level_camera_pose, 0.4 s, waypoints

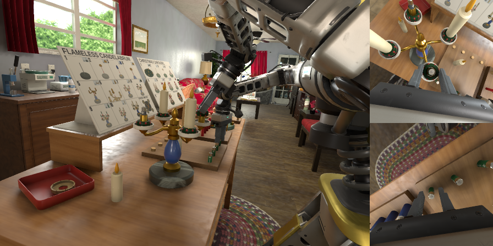R 177 292 926, 0 100 0, -59 0 -81, 36. L 65 113 677, -50 87 1, 3 0 100, 39. Base. Camera 340, 2 24 97, 100 -7 0
R544573481500600500441500419036 L516528419450587501503500600039 B500500500

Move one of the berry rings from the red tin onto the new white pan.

L516531419450587502503500600029
